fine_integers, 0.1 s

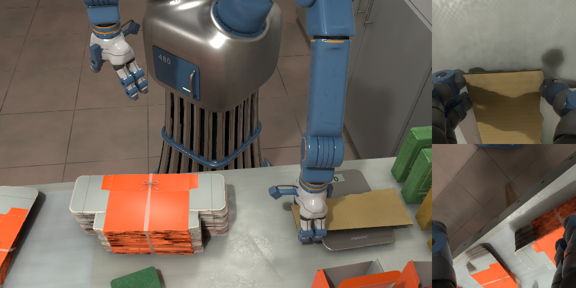R 443 66 252, 0 0 -100, 0 100 0, 115, tips 0 -72 116, 15 70 117, -15 70 117. L 359 554 44, 0 0 -100, -71 -71 0, 71, tips 0 47 116, 15 -46 117, -15 -46 117. Camera 950 752 862, -56 -43 -71, -62 78 1
44315,6627,25168,1,-31407,6,11460,0,-7162,11576,1524,7044,11744,-1525,7044,11744,35914,55399,4411,28998,-12055,-55,7070,0,4742,11584,1521,-4583,11706,-1519,-4592,11717

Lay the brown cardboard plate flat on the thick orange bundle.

44297,6608,25182,0,-31413,0,11460,0,-7162,11576,1524,7043,11744,-1525,7043,11744,35980,55347,7808,29001,-12053,-58,5614,0,3895,11520,1520,-3910,11680,-1520,-3912,11685
